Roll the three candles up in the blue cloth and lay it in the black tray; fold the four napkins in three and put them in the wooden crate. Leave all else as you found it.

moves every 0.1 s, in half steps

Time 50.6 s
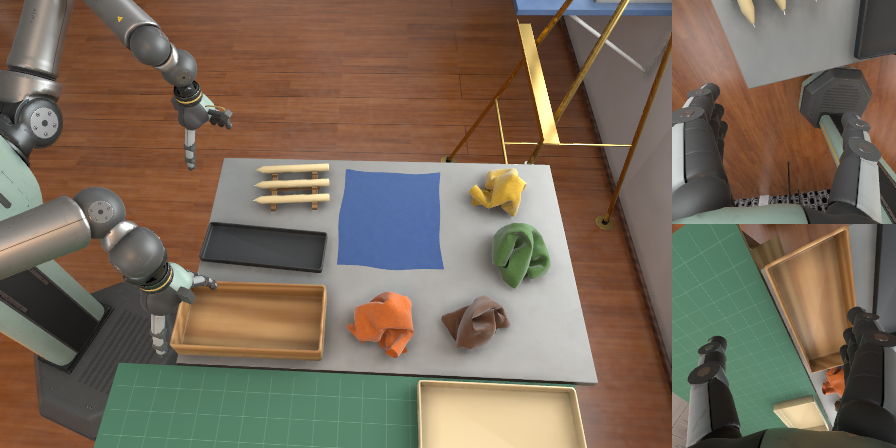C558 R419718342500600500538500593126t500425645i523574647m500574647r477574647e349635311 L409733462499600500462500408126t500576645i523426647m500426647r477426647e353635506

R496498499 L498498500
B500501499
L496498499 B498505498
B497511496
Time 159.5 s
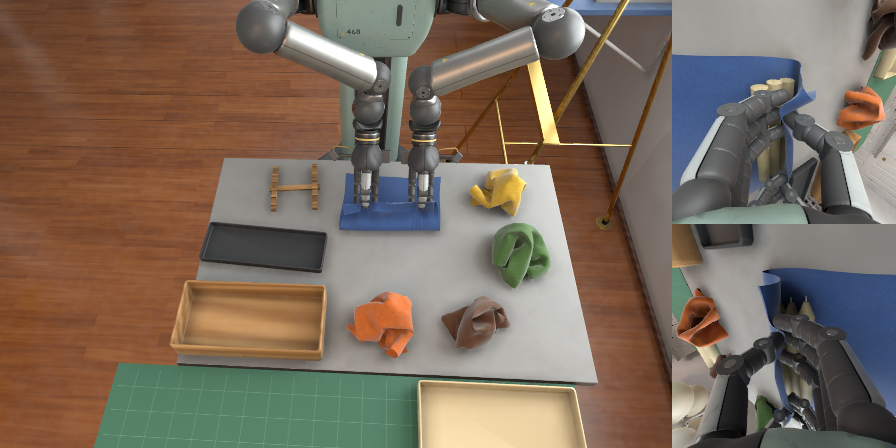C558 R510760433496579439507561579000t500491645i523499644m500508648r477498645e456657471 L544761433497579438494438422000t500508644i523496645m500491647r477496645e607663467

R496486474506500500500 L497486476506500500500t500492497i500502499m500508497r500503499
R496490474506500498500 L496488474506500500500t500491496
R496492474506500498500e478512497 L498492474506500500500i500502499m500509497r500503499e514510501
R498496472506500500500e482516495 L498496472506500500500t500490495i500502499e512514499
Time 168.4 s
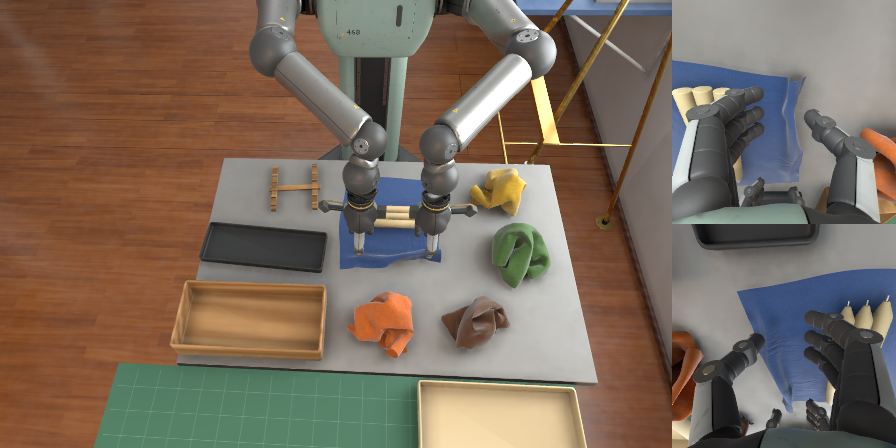C558 R505760406500600493513507599044t500469645i523530647m500530647r477530647e460668467 L545761405500600493496493400044t500532645i523470647m500470646r477470647e595670461

R488480541500528500500t500504500i500498500m500498500r500499500e466480506 L516480537500472502500t500496499i500503499m500502500r500502500e527472512
R489484543504530500500t500501500i500499500m500499500e474478508 L514482537504470502500t500499500i500502500m500501500r500501500e519474511
R489484547506532498500t500501500e476482507 L516482539504468502500t500498500r500501500e519474511
R489482545504532498500t500505499i500497500m500497500r500496500e476482507 L516482541504468502500t500495499i500503499m500503499r500503499e519474513
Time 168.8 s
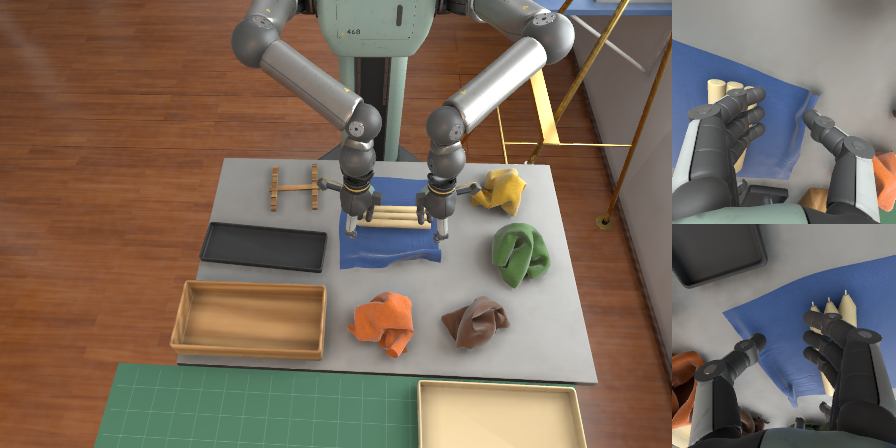C558 R503756415499600494534506594041t500471645i523529647m500529647r477529647e452663469 L549757413500600494519494402041t500530645i523472647m500471647r477471647e602663465

R489484545504530500500t500501500i500498500m500498500r500497500e481478509 L516482541504468502500t500498500i500502500m500503500r500503500e517476513
R491484545504530500500t500501500i500499500m500499500r500499500e481478509 L514482541504468502500t500498500m500502500r500502500e519480515
R491484545504530498500t500505499i500497499m500497499r500498499e479484509 L514482539504468502500t500501500m500500501r500500501e519484513
R489484545504532498500t500502500i500498500m500498500r500497500e477486509 L514484539504468500500t500498500i500502500m500503500r500502500e521486513
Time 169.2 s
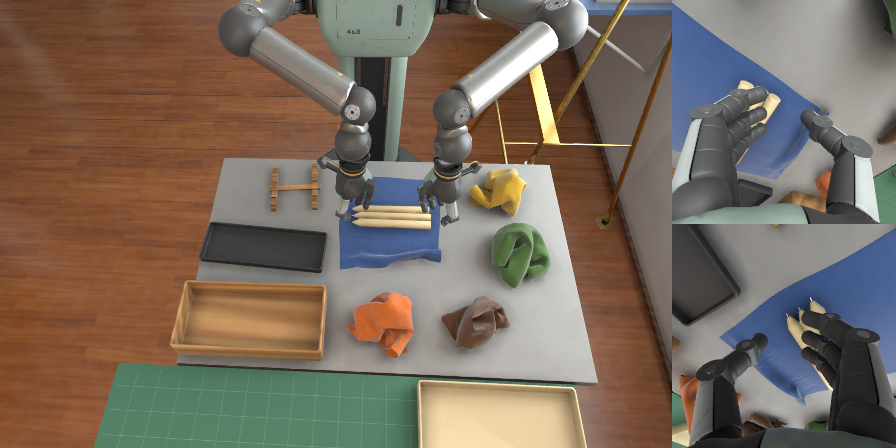C558 R501754423499600496553503585037t500473645i523527647m500527647r477527647e446658471 L552754420500600497539497408037t500528645i523474647m500473646r477474647e607658468

R491488543504532498500i500499500m500499500r500499500e478490507 L512486539504468500500t500497500m500502500e521488513
R493490543504530498500t500504499i500498500m500498500r500497500e480490507 L512490541502468502500t500500501i500501500m500501500r500501500e521488513
R495494542504530500500t500501500r500498500 L510494541502468502500t500498500i500502500m500502500r500503500
R497496542504532500500i500499500m500499500r500499500 L508496540502468502500t500498500r500502500
